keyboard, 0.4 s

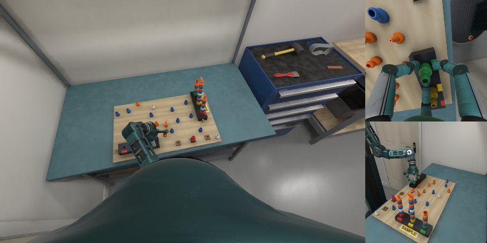R -173 808 353, 0 100 -1, -53 -1 -85, 32, tips 0 -25 152, 21 12 152, -21 12 152. Base. Camera 869, 0 86 51, 100 0 0

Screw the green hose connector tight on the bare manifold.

> q32 middle 0 1 1
